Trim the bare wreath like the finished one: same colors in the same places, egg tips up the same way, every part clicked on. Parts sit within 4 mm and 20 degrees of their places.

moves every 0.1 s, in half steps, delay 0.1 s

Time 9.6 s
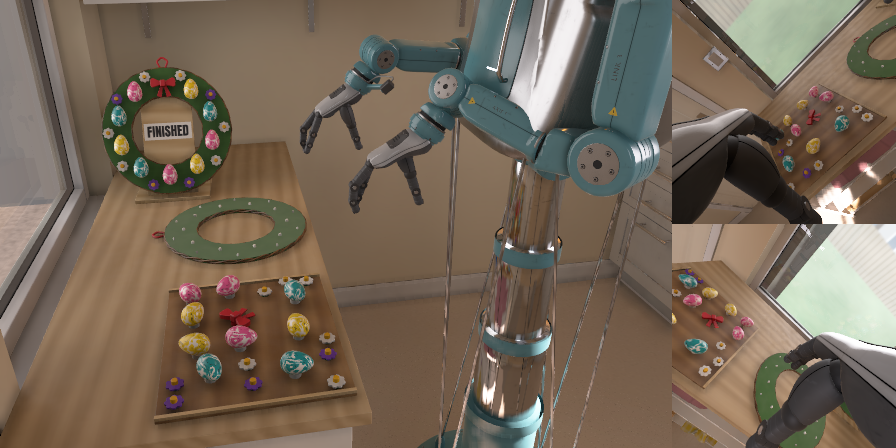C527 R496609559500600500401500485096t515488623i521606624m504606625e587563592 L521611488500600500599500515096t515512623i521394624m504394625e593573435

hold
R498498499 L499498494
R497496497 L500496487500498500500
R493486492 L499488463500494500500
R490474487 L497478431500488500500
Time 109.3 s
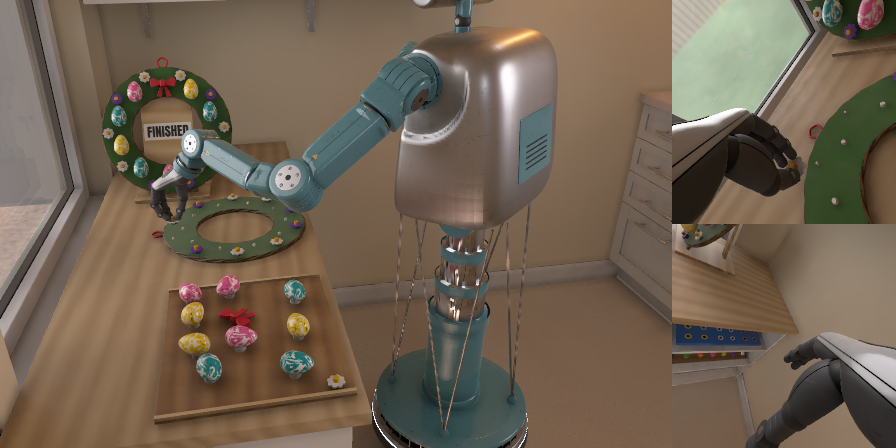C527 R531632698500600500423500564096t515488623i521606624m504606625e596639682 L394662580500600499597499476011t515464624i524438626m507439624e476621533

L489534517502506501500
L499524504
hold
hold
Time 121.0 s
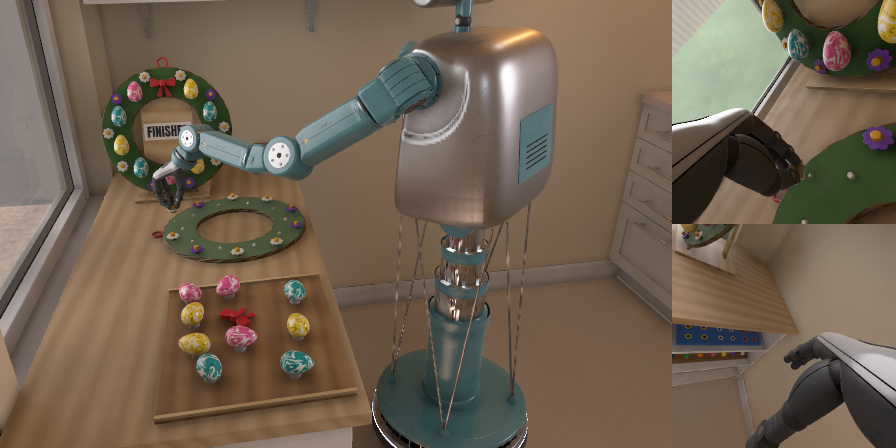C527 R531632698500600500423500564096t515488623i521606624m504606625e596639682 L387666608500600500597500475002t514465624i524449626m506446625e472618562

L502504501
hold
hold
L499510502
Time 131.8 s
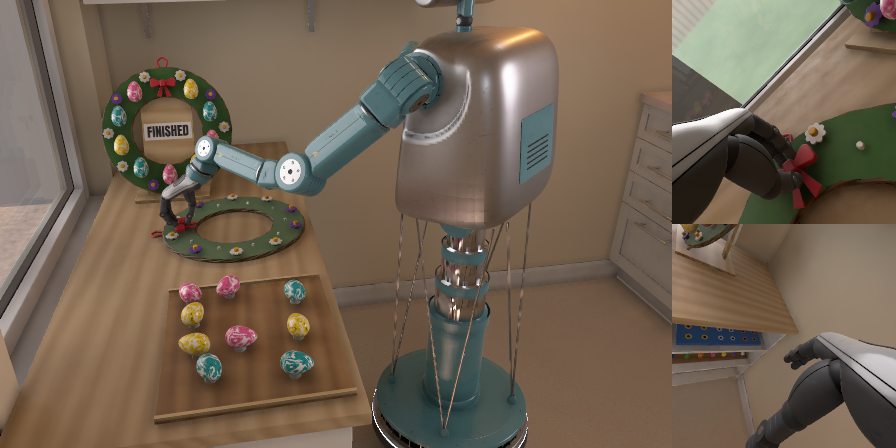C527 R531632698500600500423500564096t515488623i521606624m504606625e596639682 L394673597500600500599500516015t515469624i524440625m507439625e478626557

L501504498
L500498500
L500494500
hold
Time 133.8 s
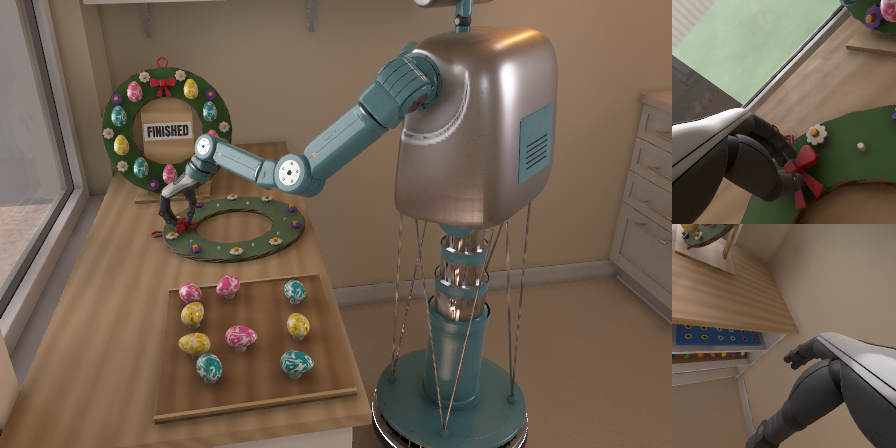C527 R531632698500600500423500564096t515488623i521606624m504606625e596639682 L395670597500600500599500515021t516473624i524436625m507436625e478626556

L527448447500512500500t500513500i500486500m500486500
L545460416500522500500t500517500i500483500m500483500
L561478390500530500500t500513500i500486500m500486500
L571492372500534497500
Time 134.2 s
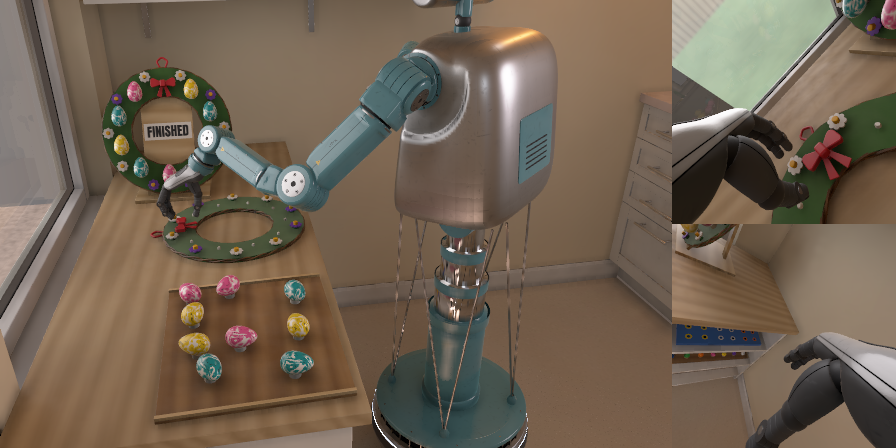C527 R531632698500600500423500564096t515488623i521606624m504606625e596639682 L403662581499600500600501501055t515489624i524418626m507418625e483629534

L573498366500534497500
L574500364498534499500
L576500366500536500500
L576498366501536498500
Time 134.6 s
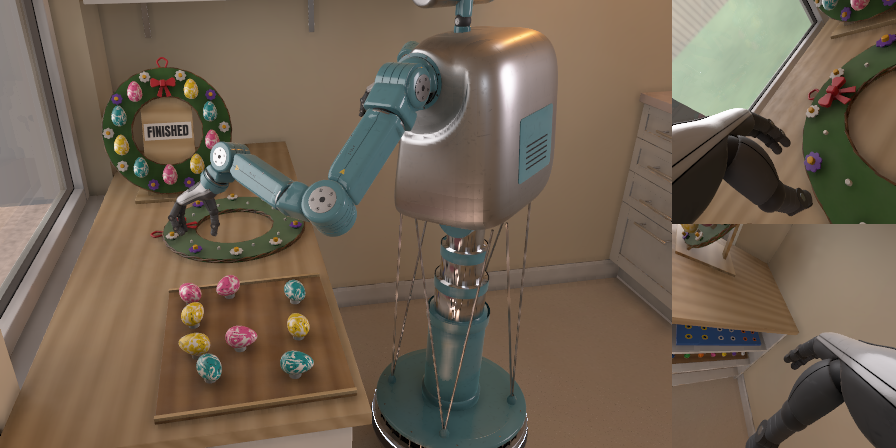C527 R531632698500600500423500564096t515488623i521606624m504606625e596639682 L419662554499600500597501476062t515492624i524415626m507415625e500623504

L574498364500534497500e608464415
L570500366498534499500
L565502372500532500500
L552504398500524500500
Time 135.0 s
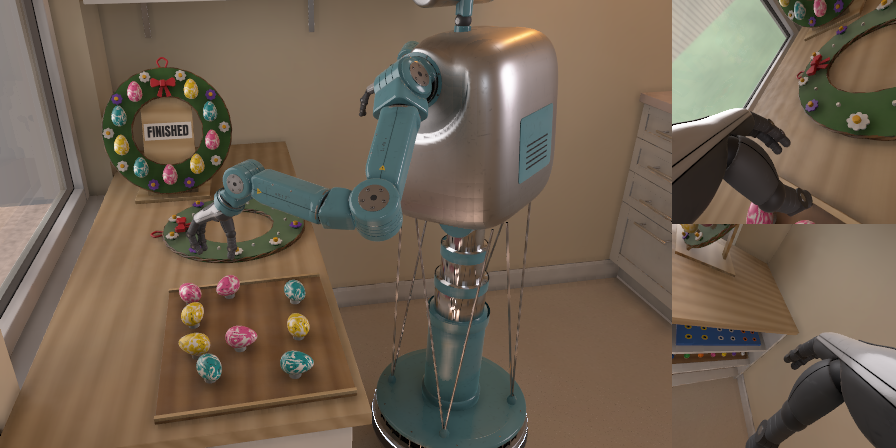C527 R531632698500600500423500564096t515488623i521606624m504606625e596639682 L435661524500600501587501451062t515492624i524415626m507415625e521616489

L538506428498516499500
L520512462498510499500
L507516485
hold
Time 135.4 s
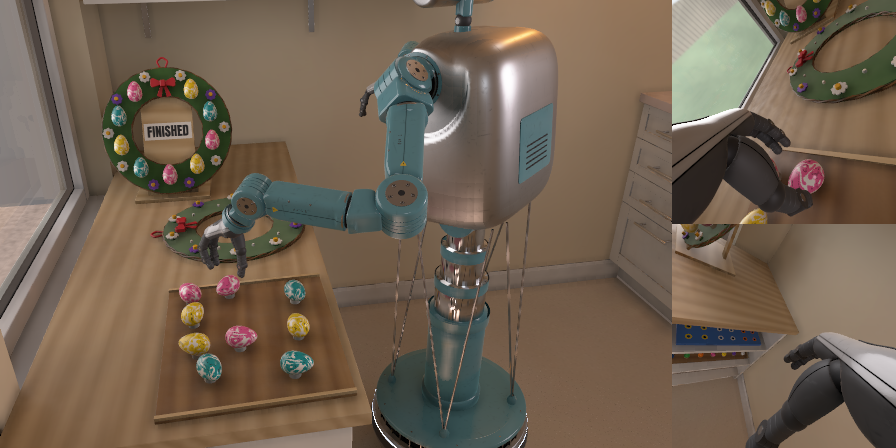C527 R531632698500600500423500564096t515488623i521606624m504606625e596639682 L439663518500600500584500446062t515492624i524415626m507415625e528614487

L500504500
hold
hold
L500512500t500494500i500505500m500505500
L500522500
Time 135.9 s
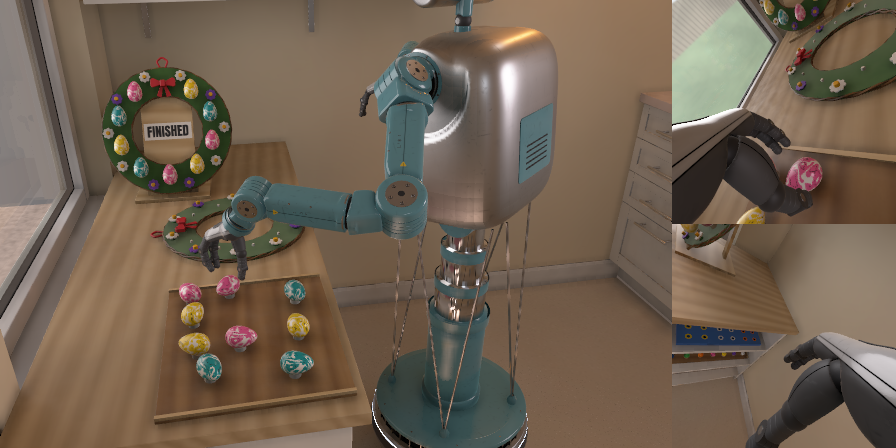C527 R531632698500600500423500564096t515488623i521606624m504606625e596639682 L439665517500600500584500446060t515491624i524416626m507416625e528615488

L500530500t500494500m500505500
L500530500t500496500i500505500m500505500
L500524500t500496500i500505500m500505500
L500516500t499496500i500505500m500505500
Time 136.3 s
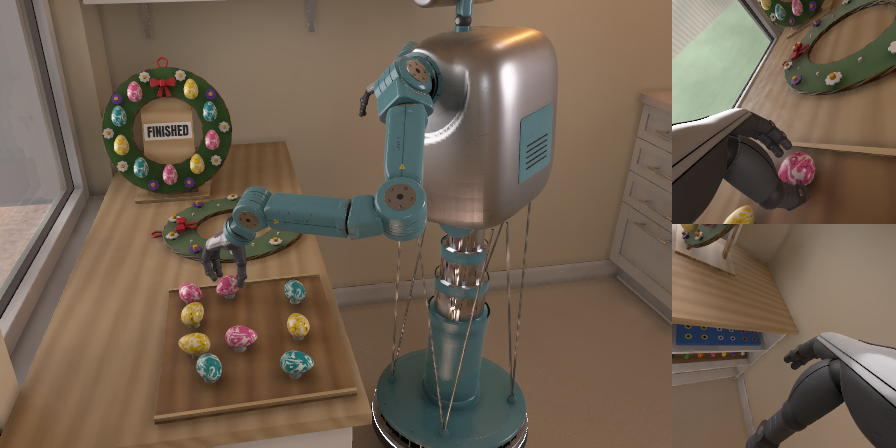C527 R531632698500600500423500564096t515488623i521606624m504606625e596639682 L439670517500600500584500446046t516484624i524423626m507423625e528617489

Lt499496500i500506500m500505500
Lt500496500i500506500m500505500
Lt500496500i500506500m500505500
Lt500496500i500506500m500505500
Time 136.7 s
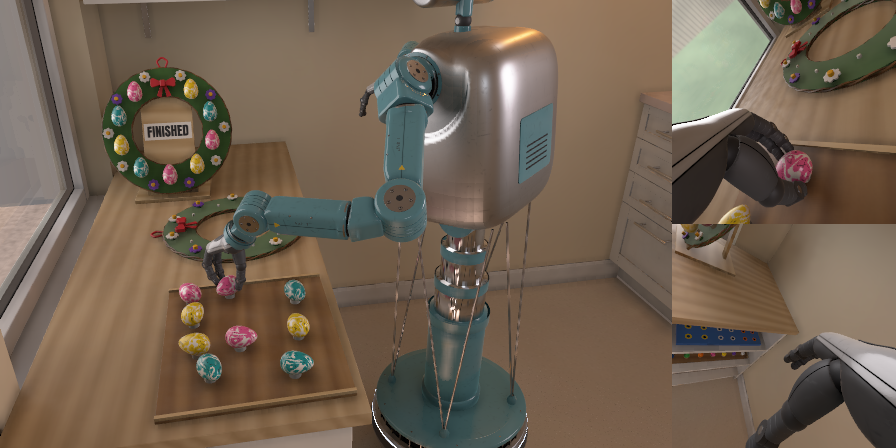C527 R531632698500600500423500564096t515488623i521606624m504606625e596639682 L439671517500600500584500446037t515480624i524429626m507429625e528617489

Lt500501500i500501500m500505500
L500498500t501494499i499504499m500502499
L500486500t502482497i498508498m500505498
L501468506500502500500t502471492i498513496m499509496
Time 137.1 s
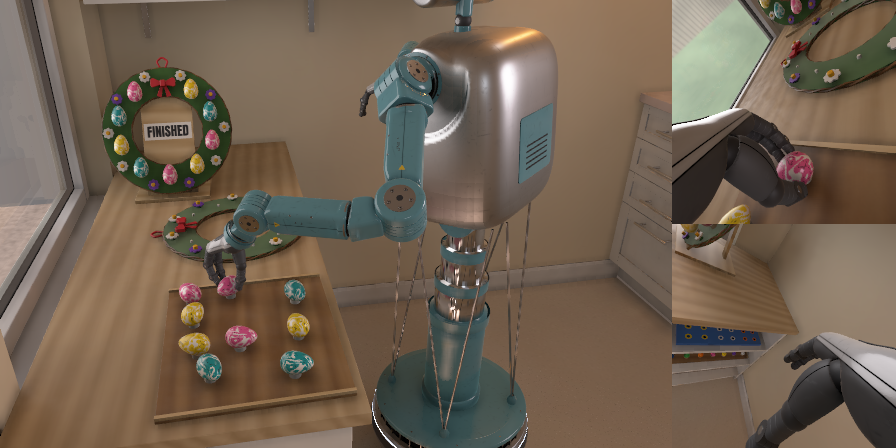C527 R531632698500600500423500564096t515488623i521606624m504606625e596639682 L439670517500600500584500446034t515480624i524431626m507431625e528617489

L507446523500506500500t502470491i498515496m499512496
L512434549500512500500t503470491i498517495m499513495
L521440582500520500500t503471491
L528454608500528500500
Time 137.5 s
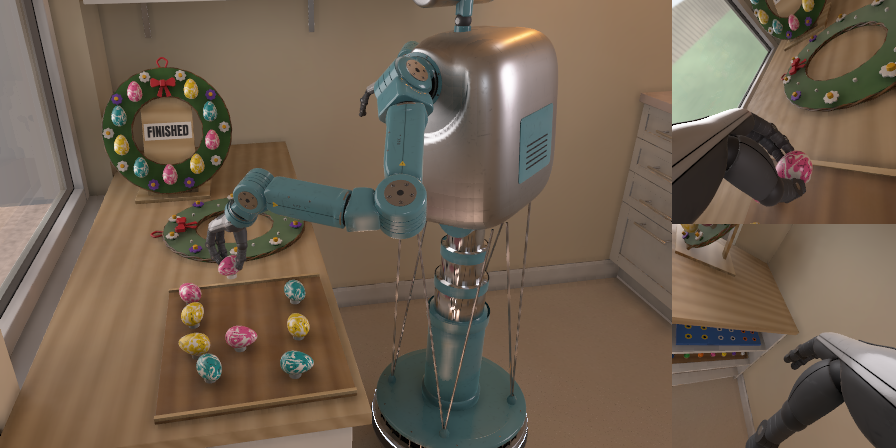C527 R531632698500600500423500564096t515488623i521606624m504606625e596639682 L441658527500600500580500439032t515478624i524431626m506431625e526613487

L534474623500532500500
L536490630501534498500
L535500631501534498500
L535500631501534498500
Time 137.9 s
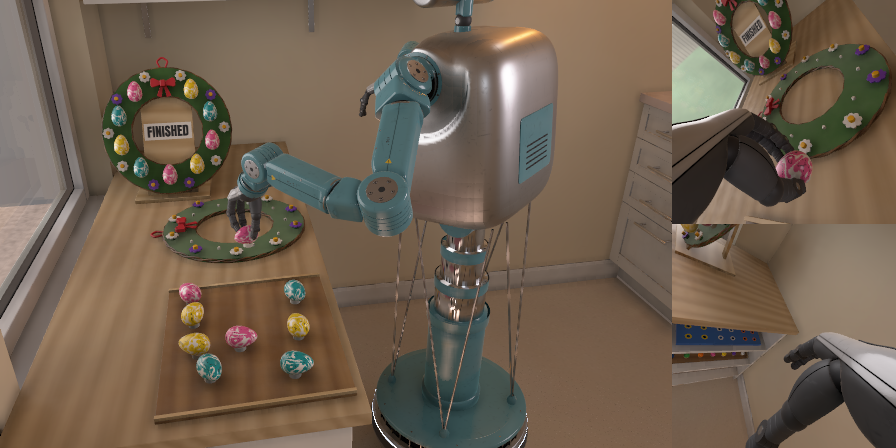C527 R531632698500600500423500564096t515488623i521606624m504606625e596639682 L449655557500600499561499421032t515478624i524431626m506431625e517613488

L535500631503534500500
L535500631503534500500
L535500629502534501500
L534500626500532500500
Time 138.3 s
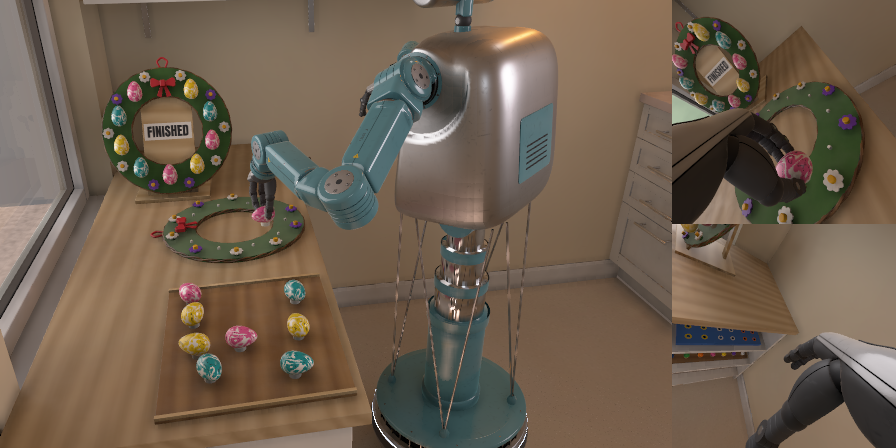C527 R531632698500600500423500564096t515488623i521606624m504606625e596639682 L455655580500600499543499410032t515478624i524431626m506431625e498611495

L533500625501532498500e426532582
L529502619503530500500e447556596
L526512601503526500500
L519526572502518501500
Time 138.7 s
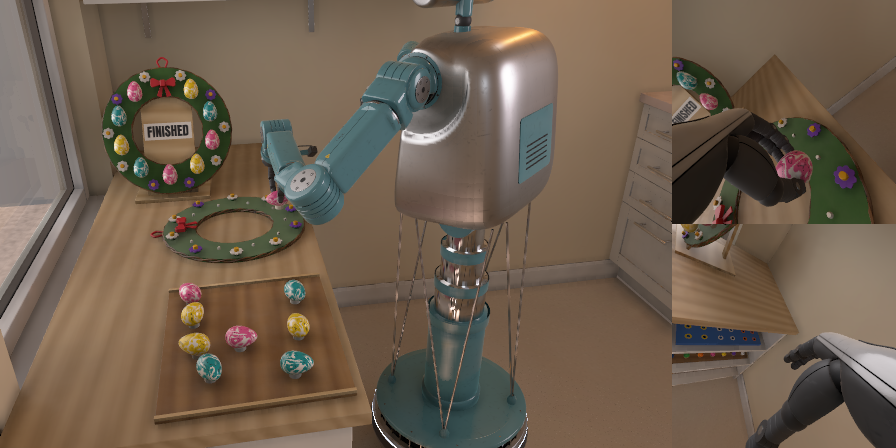C527 R531632698500600500423500564096t515488623i521606624m504606625e596639682 L461656604500600499523499403032t515478624i524431626m506431625e486620513

L511534540501510498500
L505534517
L500522503
L500510500502500501500
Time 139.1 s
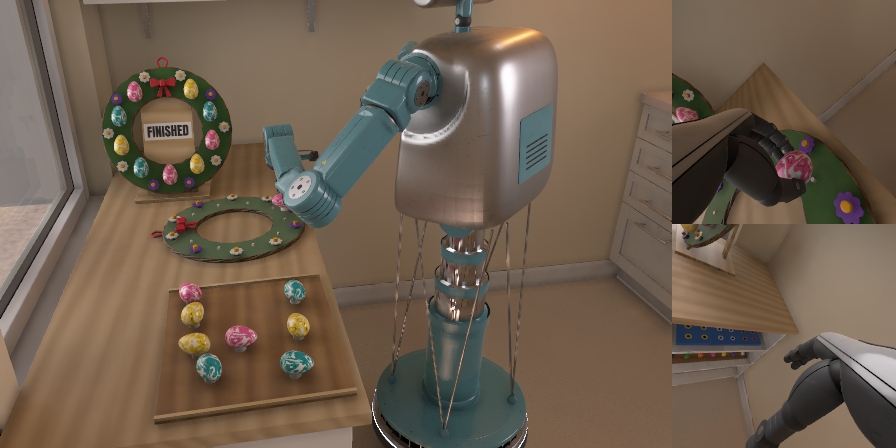C527 R531632698500600500423500564096t515488623i521606624m504606625e596639682 L463663610501600500518500402032t515478624i524431626m506431625e486624518

hold
hold
L500508500
L500518500
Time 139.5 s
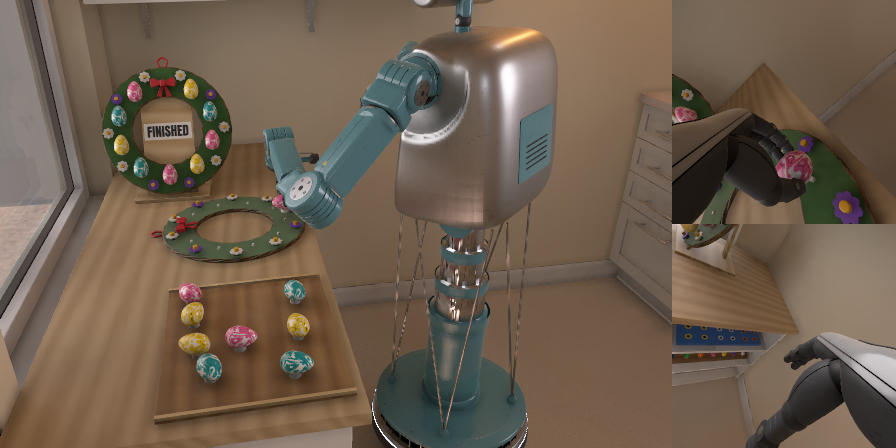C527 R531632698500600500423500564096t515488623i521606624m504606625e596639682 L463663610500600500518500402032t515478624i524431626m506431625e487624518

L500524500
L500522500
L500518500
L500514500
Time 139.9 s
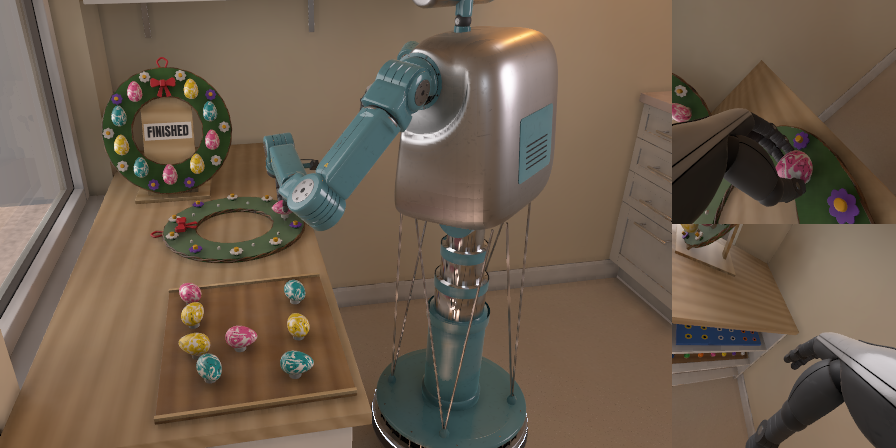C527 R531632698500600500423500564096t515488623i521606624m504606625e596639682 L463668610500600500518500402032t515478624i524431626m506431625e488625518

L500514500t502471491
L500514500
L500514500
L500516500
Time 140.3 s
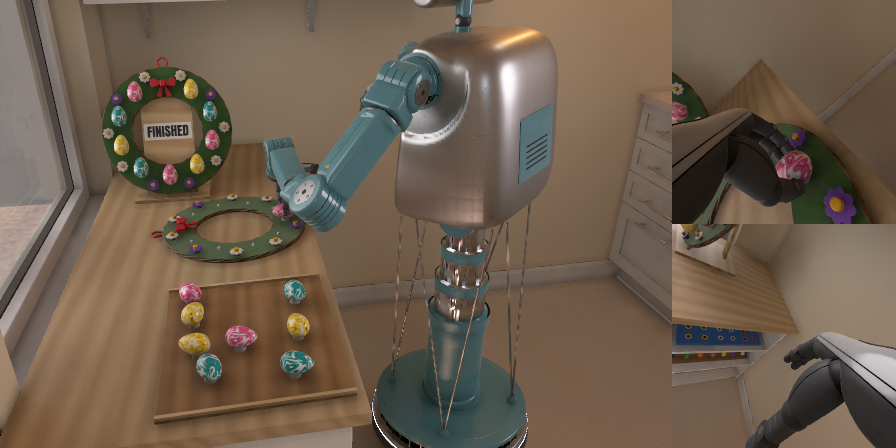C527 R531632698500600500423500564096t515488623i521606624m504606625e596639682 L463670610500600500519500402032t514478624i524431626m506431625e489626518

L500516500
hold
L501508498
L501500498
L500496500
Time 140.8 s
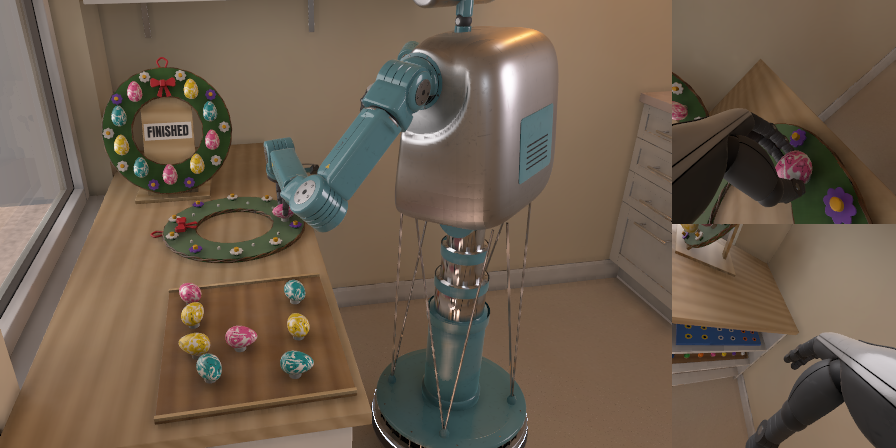C527 R531632698500600500423500564096t515488623i521606624m504606625e596639682 L463670610500600500519500402032t514478624i524431625m506431625e489626518

L500494500
L500494500
L500494500
hold
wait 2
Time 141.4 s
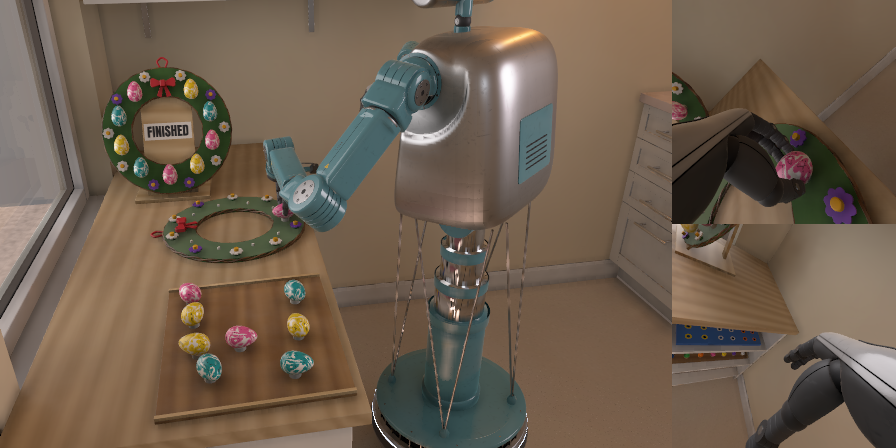C527 R531632698500600500423500564096t515488623i521606624m504606625e596639682 L463669610500600500519500402032t514478624i524431625m506431625e489626518

L500498500t501485497i499508498m500506498
L500502500t499500500i500501500m500501500
Lt500501500i500499500m500499500
L500498500t500501500i500498500m500498500
L500486497t500501500i500498500m500498500
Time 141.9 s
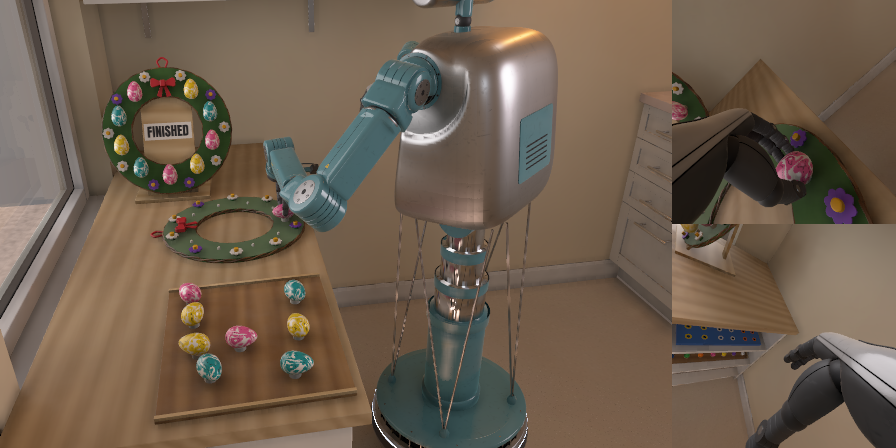C527 R531632698500600500423500564096t515488623i521606624m504606625e596639682 L463669610500600500519500402036t514481625i524429626m506430625e489626518

L498472493500498500500t500502500i500497500m500497500
L489464476500486500500t501507500i500492500m500492500
L478464448498472499500t501511500i500487500m500487500
L461476412498452499500e527464429
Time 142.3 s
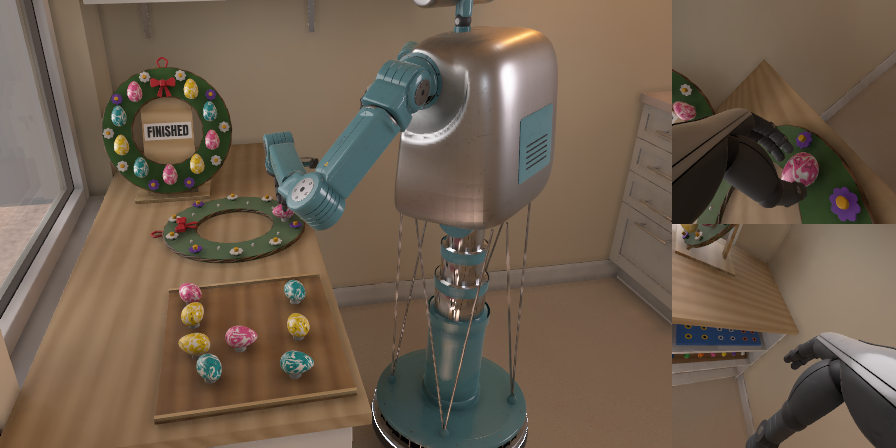C527 R531632698500600500423500564096t515488623i521606624m504606625e596639682 L461664606500600500525500403046t514485625i524423626m506424625e488622513

L448490383500436500500m500493500e548462415
L441498367500428500500e567470418
L439500360500424500500e576486435
L437502359499422502500
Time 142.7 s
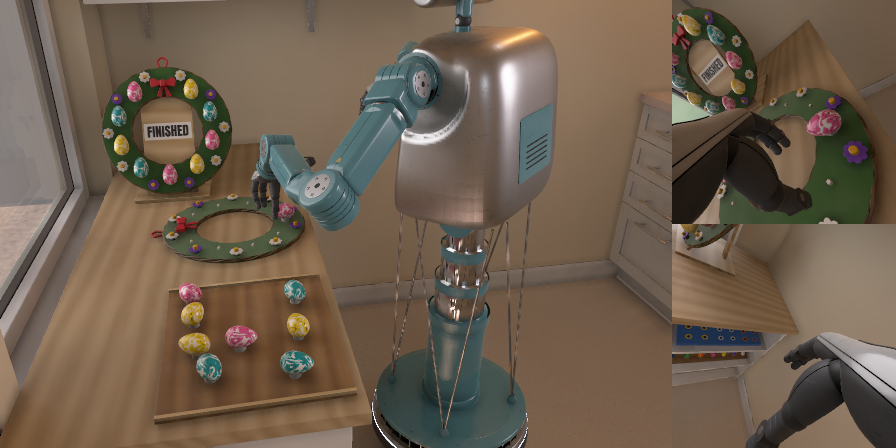C527 R531632698500600500423500564096t515488623i521606624m504606625e596639682 L451661582500600501565500424062t515492625i524415626m506415625e501616497

L437504356497422500500
L435502355497422500500
L435502355497420500500
L437502356497420500500
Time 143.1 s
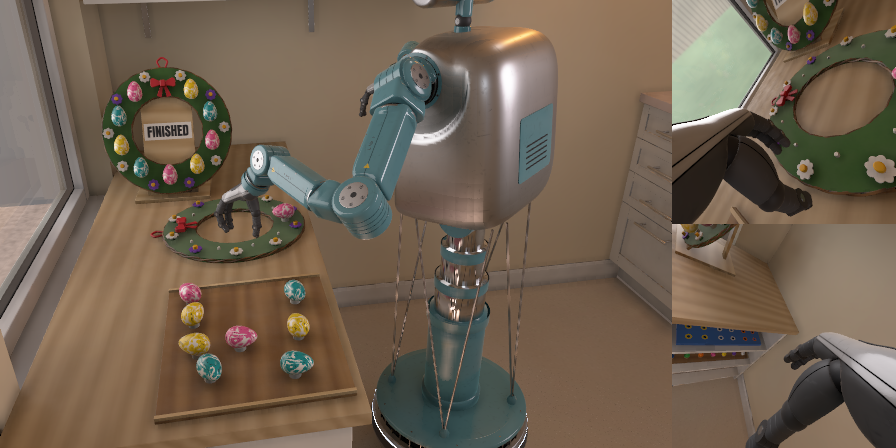C527 R531632698500600500423500564096t515488623i521606624m504606625e596639682 L438661553500600501595500469062t515492625i524415626m506415625e514619494

L438502357498420499500
L439504360500424500500
L442504368499428502500e481508513
L455506397497442500500
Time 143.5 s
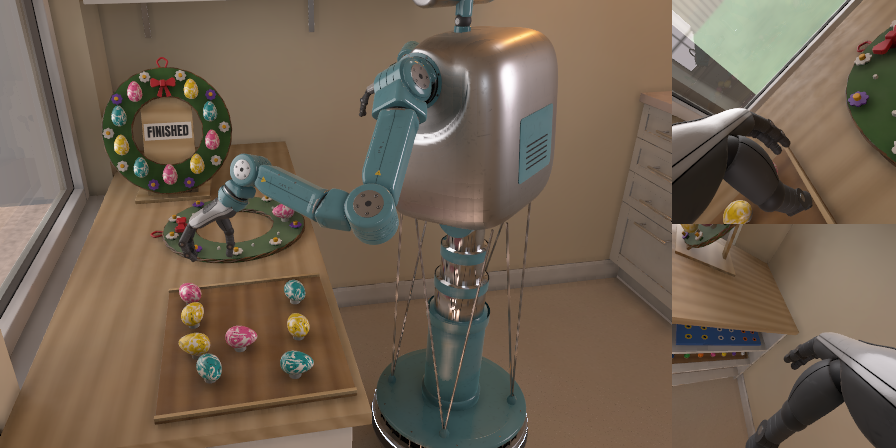C527 R531632698500600500423500564096t515488623i521606624m504606625e596639682 L424661520500600501596500529062t515492625i524415626m506415625e513622496

L468508428498458499500
L483514461498478499500
L493516484499490502500
L498512496499498502500
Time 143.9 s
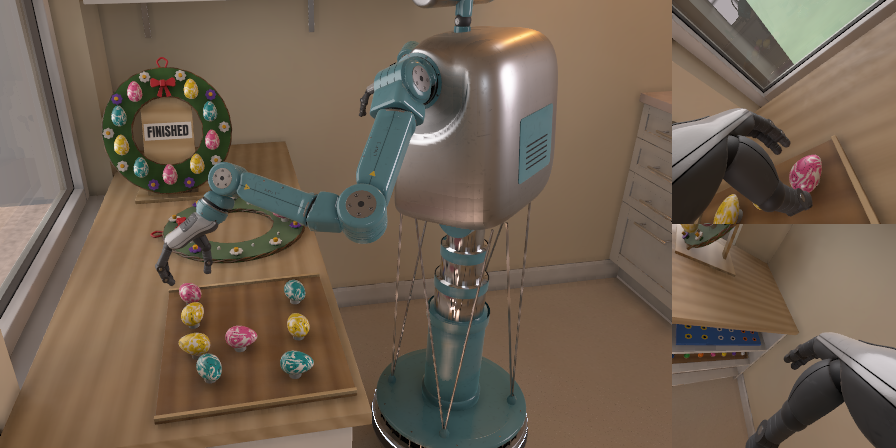C527 R531632698500600500423500564096t515488623i521606624m504606625e596639682 L420663510500600500588500547062t515492625i524415626m506415625e510623498

hold
hold
hold
L500510503t500495500i500504500m500505500
L500520503
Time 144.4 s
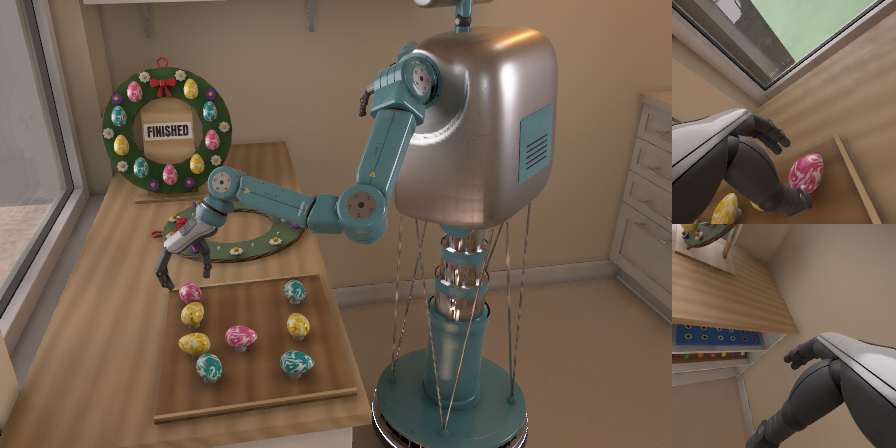C527 R531632698500600500423500564096t515488623i521606624m504606625e596639682 L419664510500600500588500547062t515492625i524415626m506415625e511623498

L502528501t500495500i500504500m500505500
L500530500t500496500i500505500m501505500
L500526500t500496500i500505500m501505500
L500518500t500496500i500505500m500505500
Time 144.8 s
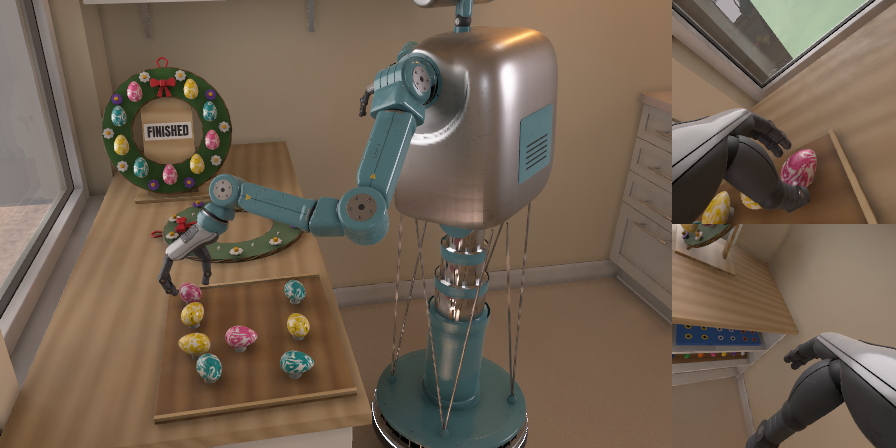C527 R531632698500600500423500564096t515488623i521606624m504606625e596639682 L419670510500600500588500548050t515486625i524421626m506422625e511625499

Lt500496500i500506500m500505500
L500502500t500496500i500506500m500505500
Lt500496500i500506500m500505500
Lt500495500i500506500m500505500
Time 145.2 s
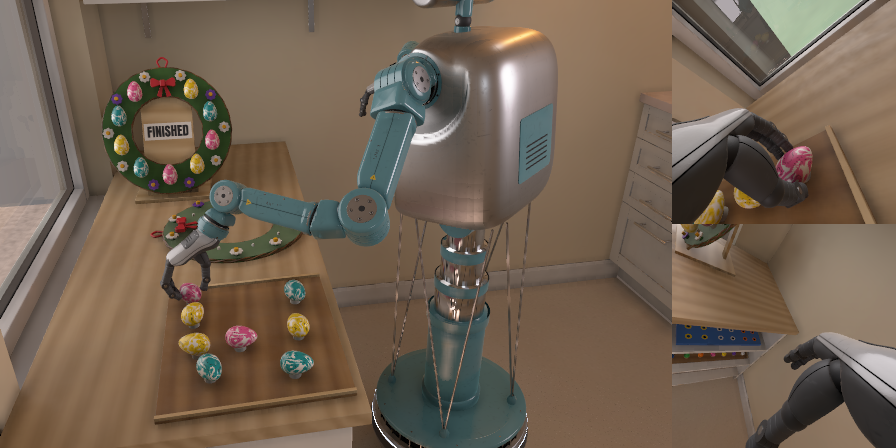C527 R531632698500600500423500564096t515488623i521606624m504606625e596639682 L420671510500600500588500548039t515482625i524428626m507428625e512625500

Lt500500499i500501500m500505500
L500498500t501494499i500504499m500502499
L499484502t502482497i499508498m500506498
L498466506500496500500t502472493i498513496m499510496
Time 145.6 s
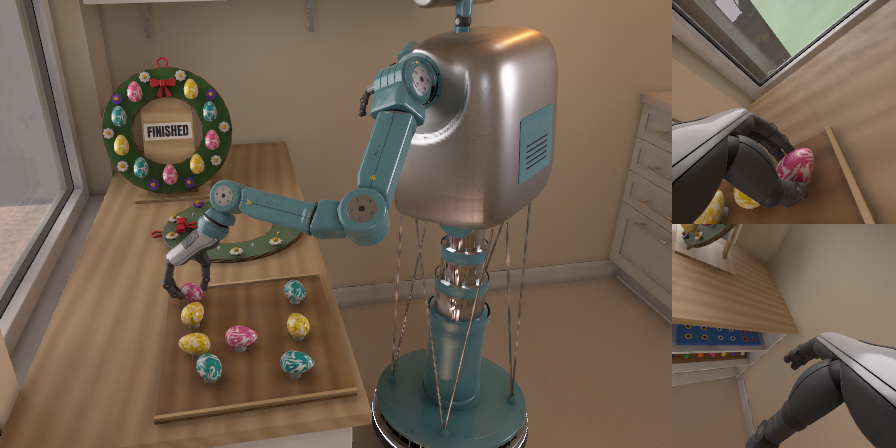C527 R531632698500600500423500564096t515488623i521606624m504606625e596639682 L420671510500600500588500548036t515482624i524430626m507431625e511625499

L495446525500488500500t503470491i498515496m499512495
L490436551501478498500t503470491i498517495m499514495e452490515
L482442586501462498500
L476456612498448499500
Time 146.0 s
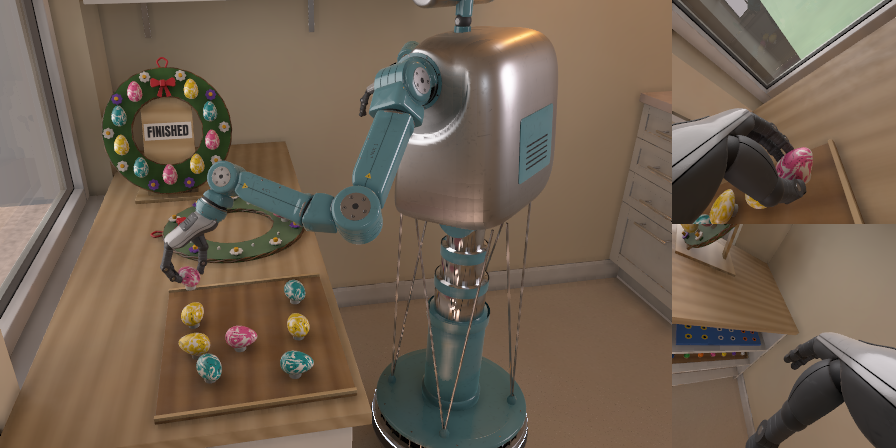C527 R531632698500600500423500564096t515488623i521606624m504606625e596639682 L418660517500600500582500557033t515479624i524431626m506431625e502624503

L472476629498442499500
L472490629500440500500
L476496615500448500500
L477494595502460501500e459516639
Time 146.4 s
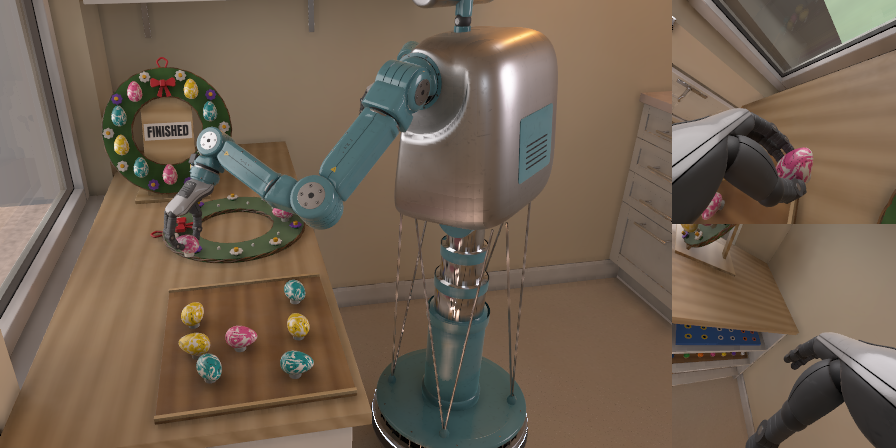C527 R531632698500600500423500564096t515488623i521606624m504606625e596639682 L412656543500600500552500585033t515479624i524431626m506431625e483626528

L480496582502466501500e484526662
L482502591500460500500e488506676
L480504610498452499500e474462672
L479508609500454500500e466430640
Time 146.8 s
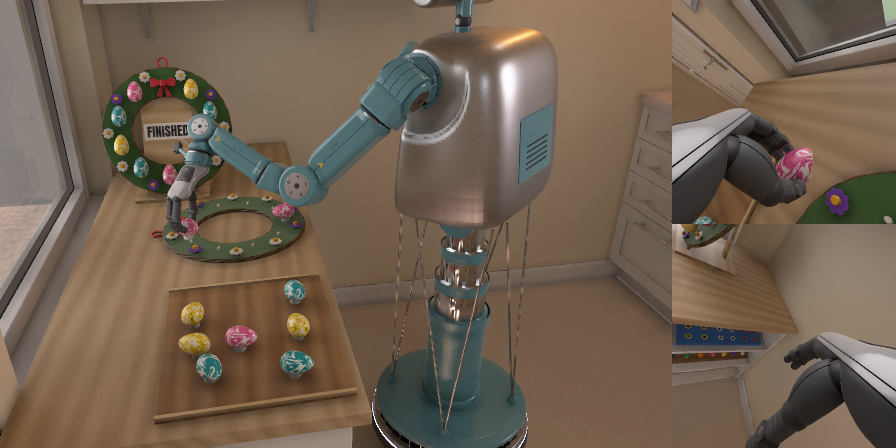C527 R531632698500600500423500564096t515488623i521606624m504606625e596639682 L408655562500600500525500597033t515479624i524431626m506431625e478625562

L482522589499462502500e470426597
L490534554499476502500
L495538525500488500500
L498528506
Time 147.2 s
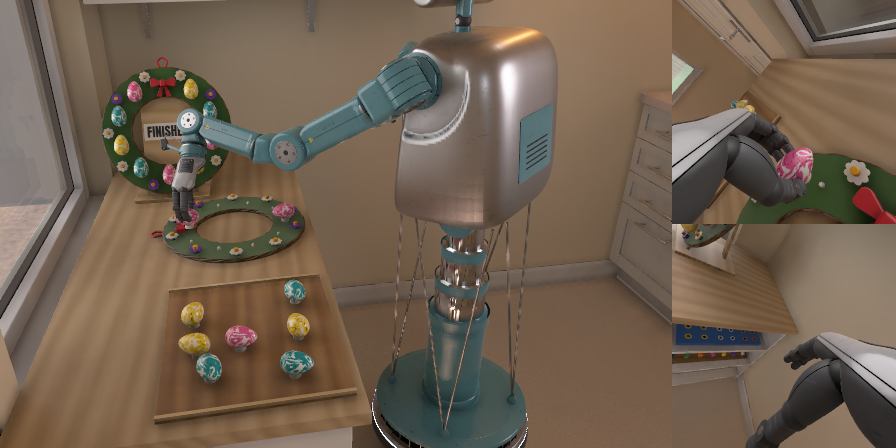C527 R531632698500600500423500564096t515488623i521606624m504606625e596639682 L405660577500600499502501600033t515479624i524431625m506431625e473614576

L500514500
hold
hold
L500512500
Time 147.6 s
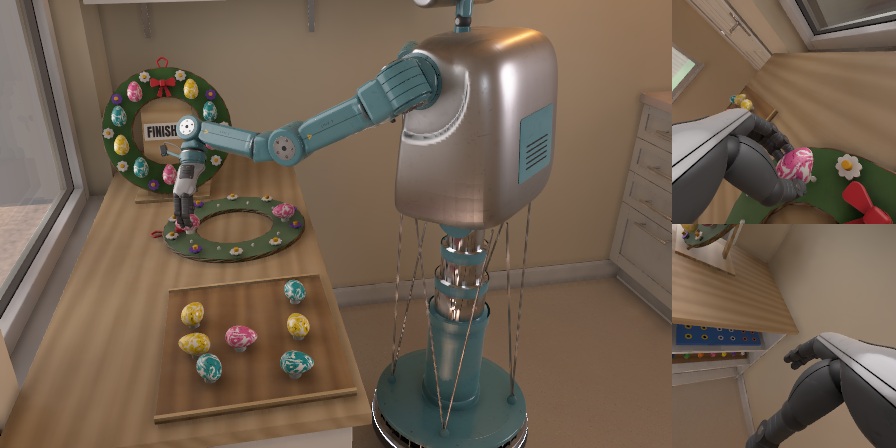C527 R531632698500600500423500564096t515488623i521606624m504606625e596639682 L405663578500600500501500600033t515479624i524431625m506431625e473613576

L501522498
L501526498
L500522500
L500518500
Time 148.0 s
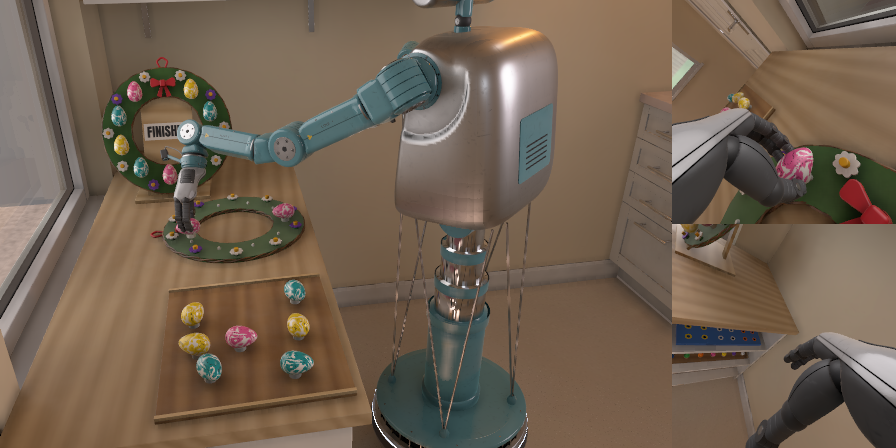C527 R531632698500600500423500564096t515488623i521606624m504606625e596639682 L405667578500600500501500600033t515479624i524431625m506431625e473613576

L500514500
L498514499
L500514500
L500514500
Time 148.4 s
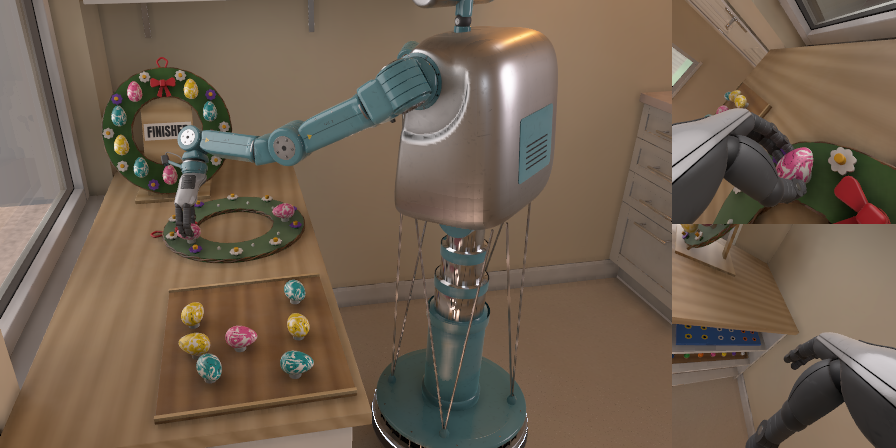C527 R531632698500600500423500564096t515488623i521606624m504606625e596639682 L405670578500600500501500600033t515479624i524431625m506431625e472613577

L500518500
L500518500
hold
L501510498
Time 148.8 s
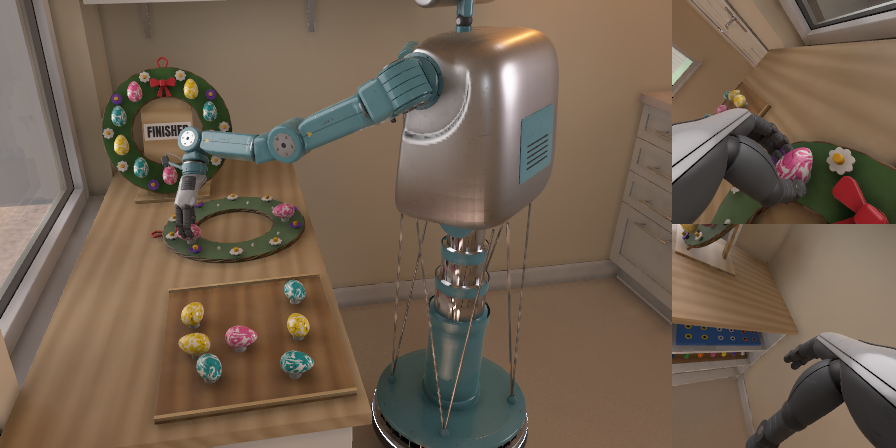C527 R531632698500600500423500564096t515488623i521606624m504606625e596639682 L405670578500600500500500600033t514479624i524431625m506431625e472612577

L501502498
L500498500
L500494500
L500494500
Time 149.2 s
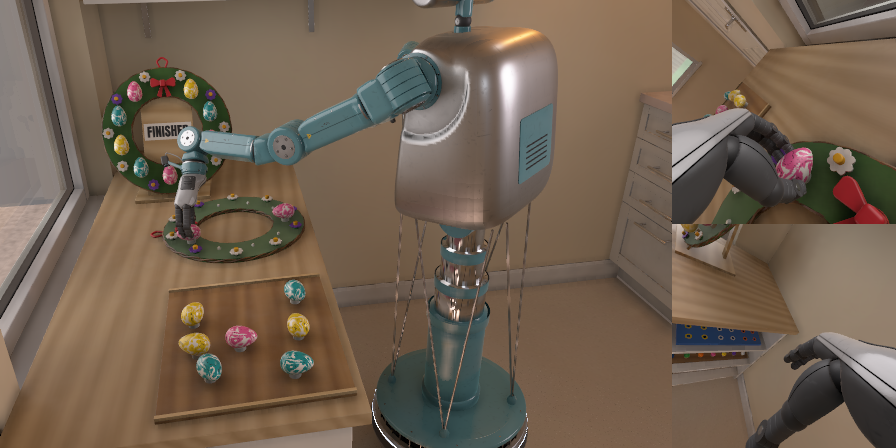C527 R531632698500600500423500564096t515488623i521606624m504606625e596639682 L405670578500600500501500600033t515479624i524431625m506431625e472613577

L500494500
hold
hold
hold
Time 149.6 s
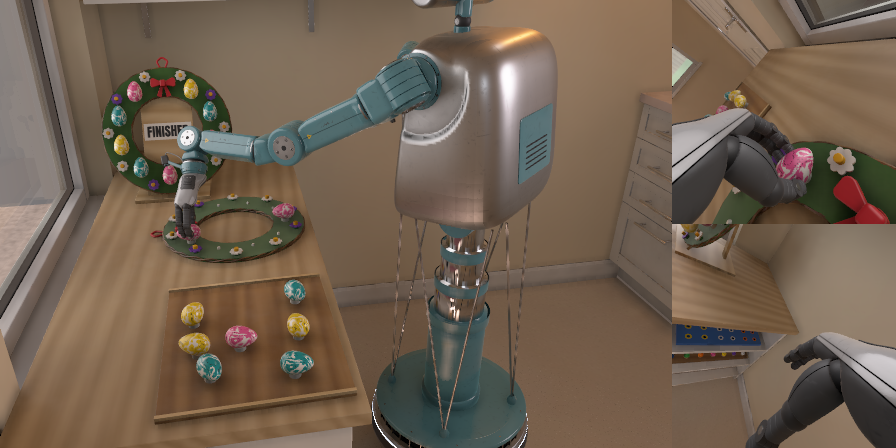C527 R531632698500600500423500564096t515488623i521606624m504606625e596639682 L405669578500600500501500600033t515479624i524431625m506432625e473613576

L500500500t501485497i499508498m500507498
L500504500t500499500i500500501m500501500
Lt500501500i500499500m500499500
L500500500t500501500i500499500m500498500
L500488500t500501499i500498499
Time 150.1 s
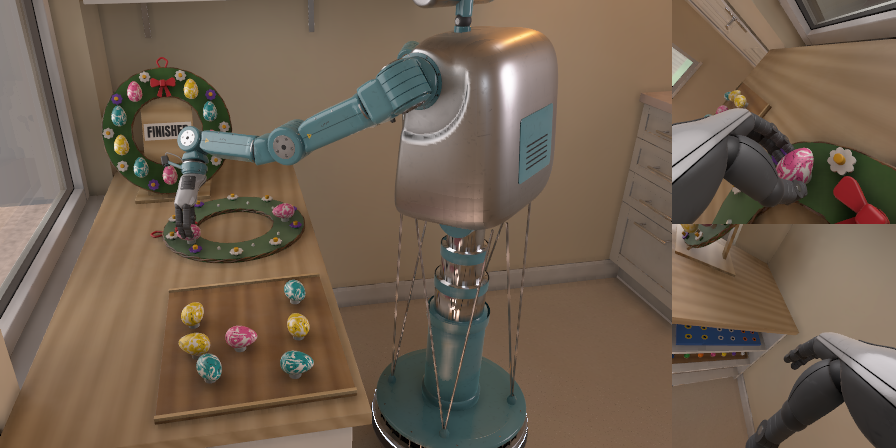C527 R531632698500600500423500564096t515488623i521606624m504606625e596639682 L405670578500600500501500600037t515481625i524429626m506430626e472613577

L502474494500502500500t500502500i500497500m500498500
L509462474500506500500t500507500i500492500m500492500
L514462447500512500500t500511500i500487500m500486500
L523474411500520500500t500508500
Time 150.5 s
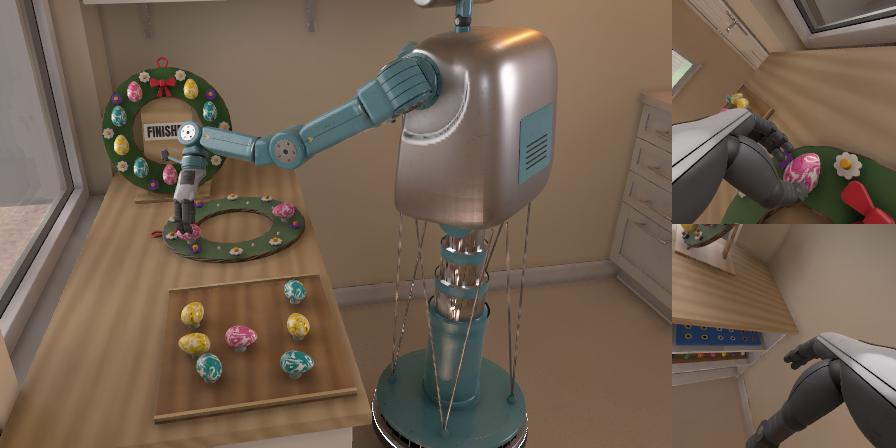C527 R531632698500600500423500564096t515488623i521606624m504606625e596639682 L406664574500600500504500600047t515486625i524424626m506424626e476620571

L532490384500526500500
L537498365500530500500
L538500361500532500500t501500500
L537500360500532500500
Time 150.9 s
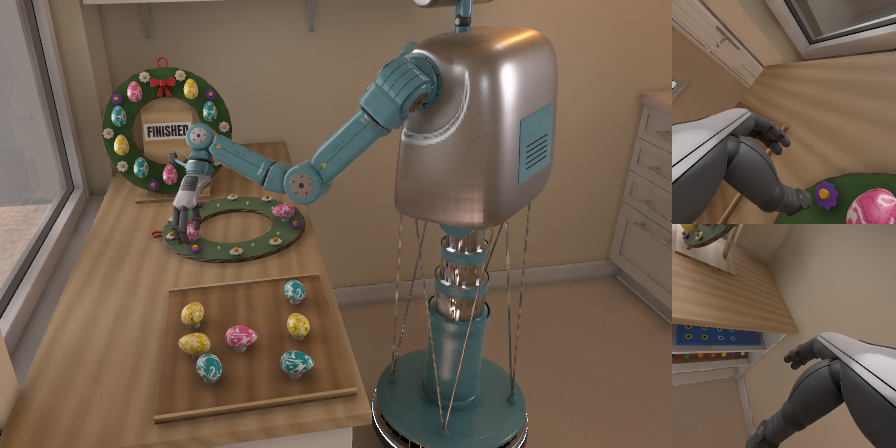C527 R531632698500600500423500564096t515488623i521606624m504606625e596639682 L413662550500600500523500597062t515492624i524415625m506415625e487635548

L538500361498530499500
L539498359498530499500e567512382
L539498359500532500500
L538498358500532500500
